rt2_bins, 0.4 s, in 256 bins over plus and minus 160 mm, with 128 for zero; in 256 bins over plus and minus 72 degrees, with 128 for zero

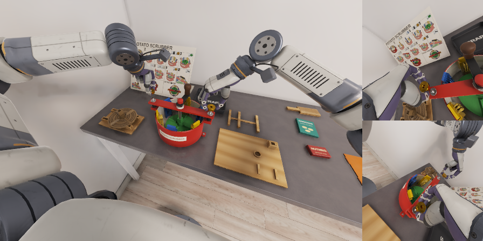R 495 38 181, 0 0 -100, -27 96 0, 25, tips 15 28 124, 23 68 125, 6 67 125, -10 42 56, -22 42 51. L 500 301 190, 0 0 -100, -94 -34 0, 25, tips 15 -28 124, 23 -68 125, 6 -68 124, -10 -42 56, -22 -42 51. Base. Camera 125 28 478, 64 23 -73, 34 -94 0

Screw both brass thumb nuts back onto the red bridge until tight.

0 128 128 127 128 128 128 228 128 128 128 128 128 128 128 128 128 128 128 128 128 128 128 124 126 121 128 128 135 228 128 128 128 128 128 128 128 128 128 128 128 128 128 128 128 128 128 128
